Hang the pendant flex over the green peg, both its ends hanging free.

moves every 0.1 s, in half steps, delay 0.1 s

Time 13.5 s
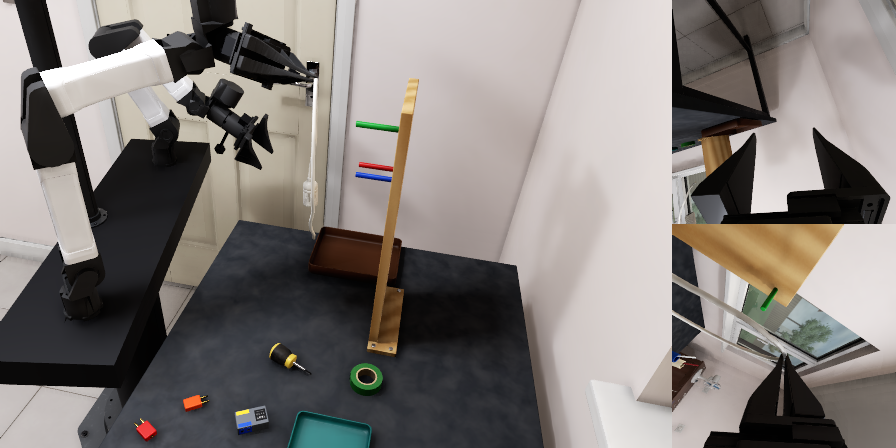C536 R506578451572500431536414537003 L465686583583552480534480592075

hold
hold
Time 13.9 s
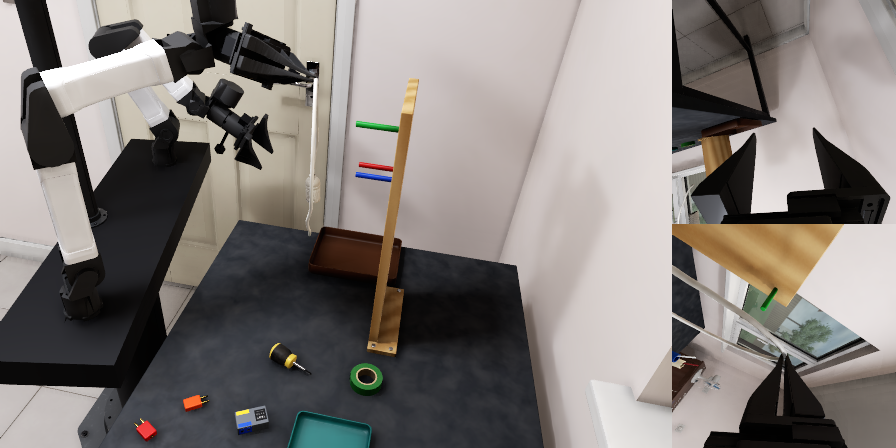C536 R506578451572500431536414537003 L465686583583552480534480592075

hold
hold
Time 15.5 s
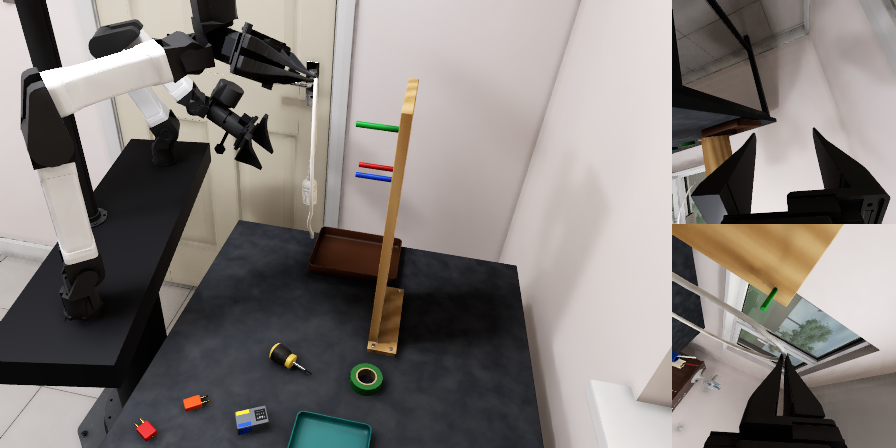C536 R506578451572500431536414537003 L465686583583552480534480592075

hold
hold
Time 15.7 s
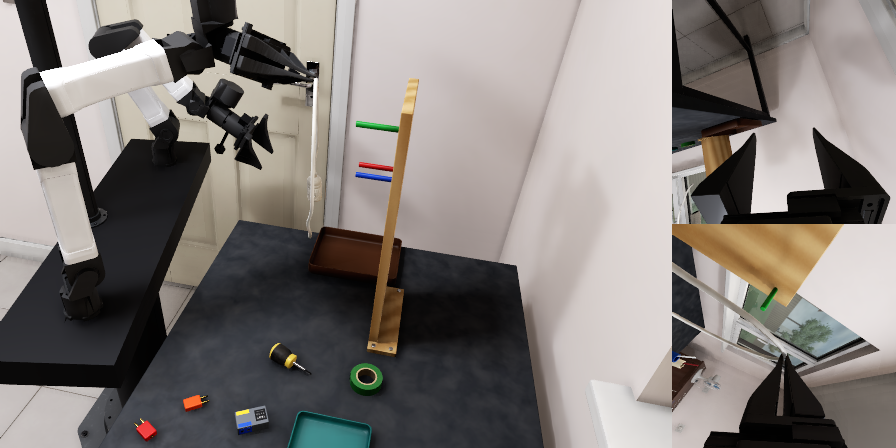C536 R506578451572500431536414537003 L465686583583552480534480592075

hold
hold
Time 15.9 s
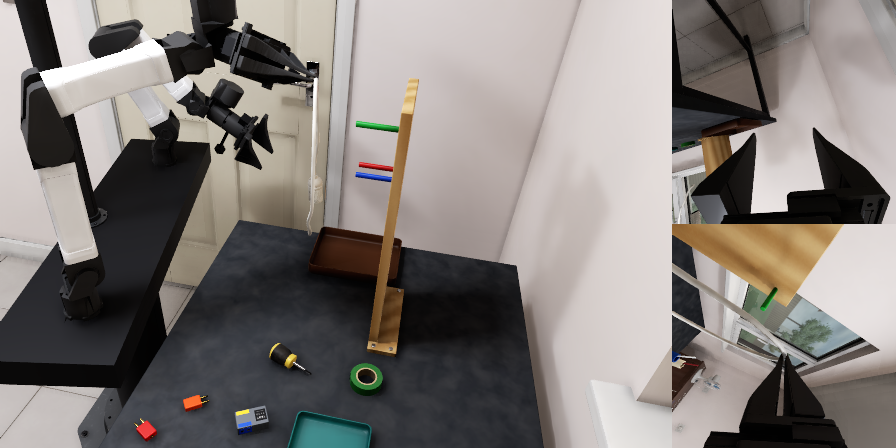C536 R506578451572500431536414537003 L465686583583552480534480592075

hold
hold
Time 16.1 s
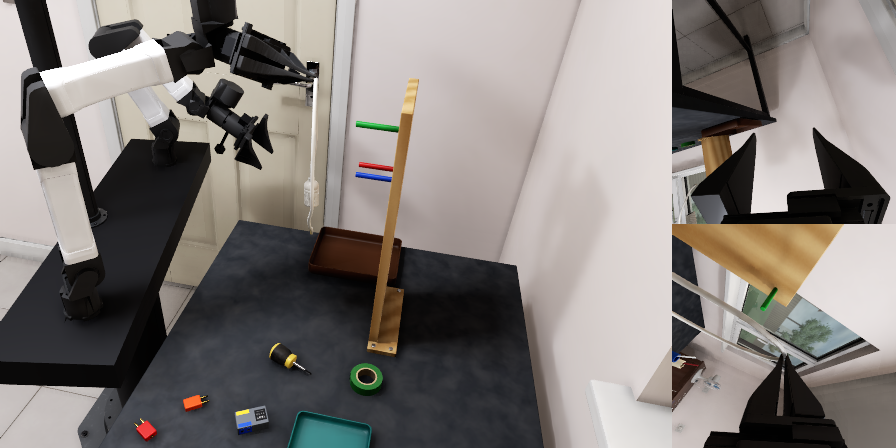C536 R506578451572500431536414537003 L465686583583552480534480592075

hold
hold
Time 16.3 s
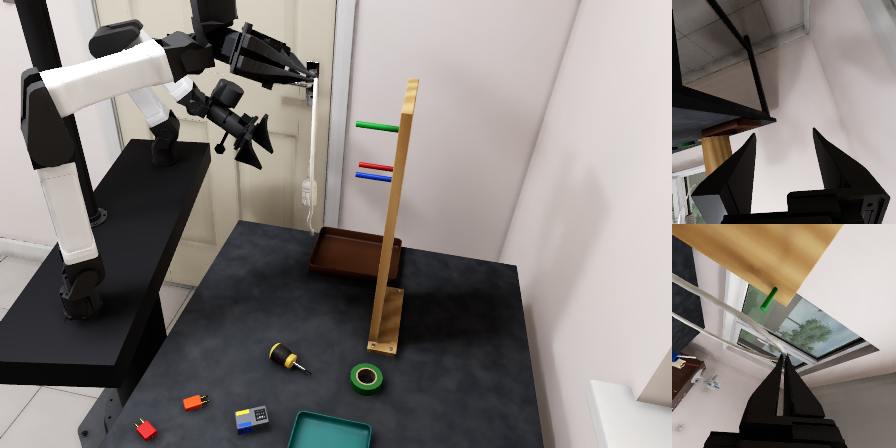C536 R506578451572500431536414537003 L465686583583552480534480592075

hold
hold
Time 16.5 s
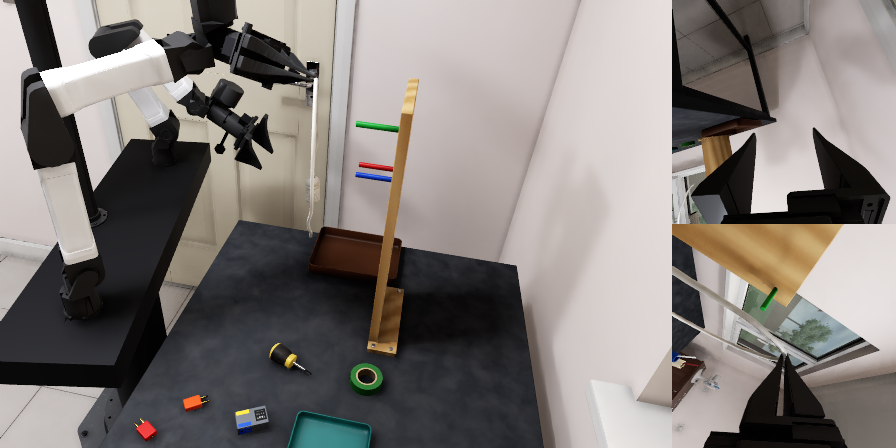C536 R506578451572500431536414537003 L465686583583552480534480592075

hold
hold
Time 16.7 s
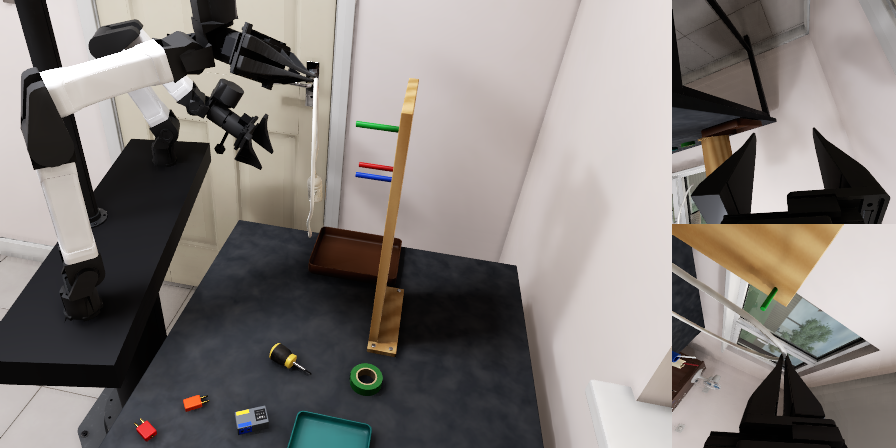C536 R506578451572500431536414537003 L465686583583552480534480592075

hold
hold
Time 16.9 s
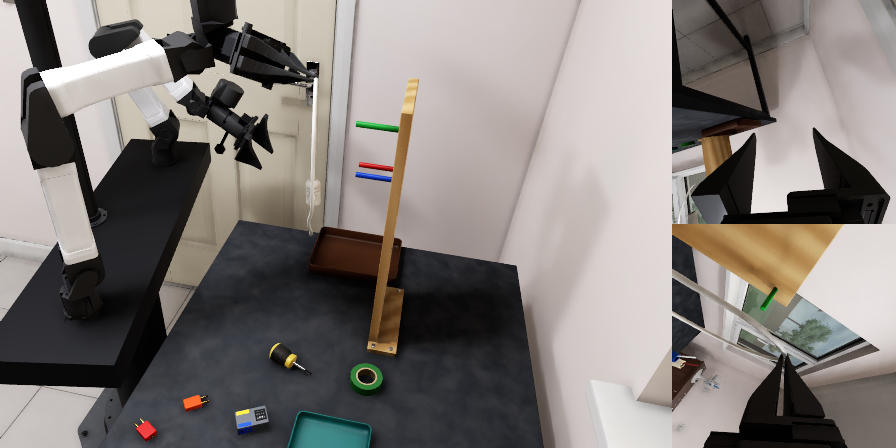C536 R506578451572500431536414537003 L465686583583552480534480592075

hold
hold
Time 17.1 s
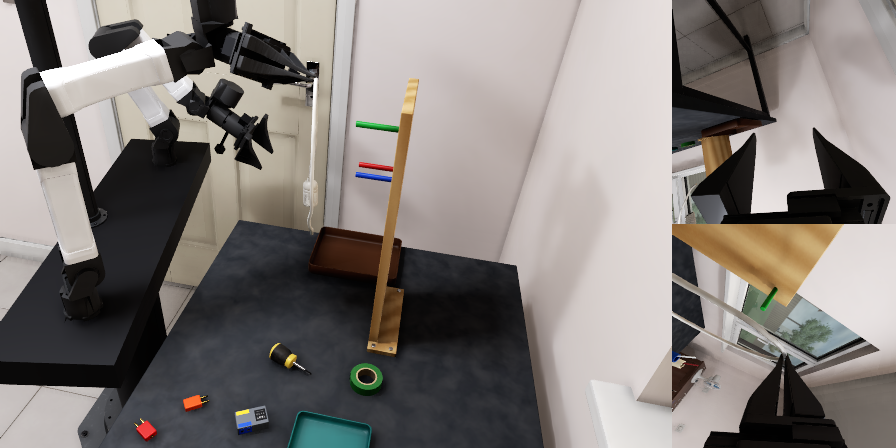C536 R506578451572500431536414537003 L465686583583552480534480592075

hold
hold
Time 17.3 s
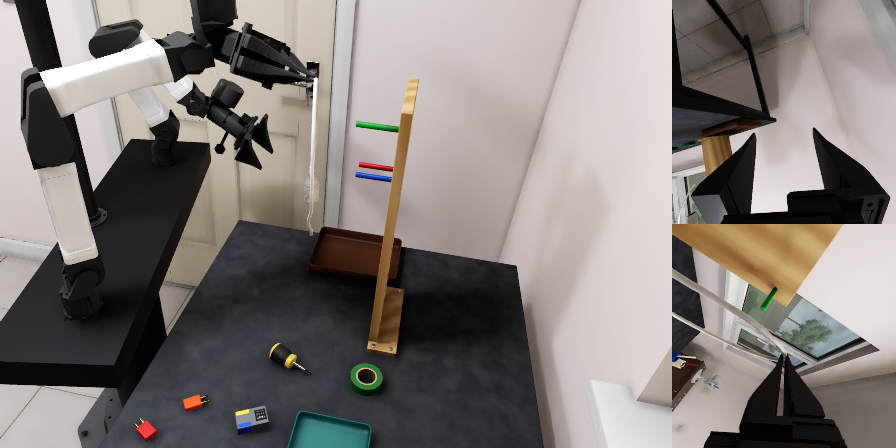C536 R506578451572500431536414537003 L465686583583552480534480592075

hold
hold
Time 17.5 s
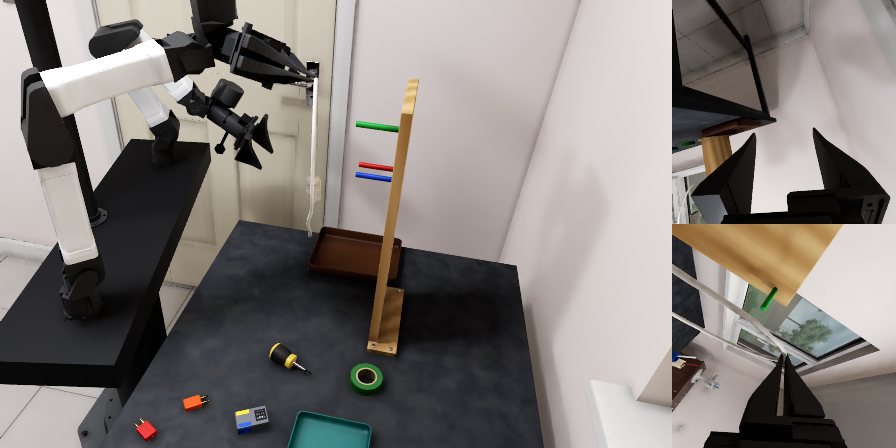C536 R506578451572500431536414537003 L465686583583552480534480592075

hold
R508488494
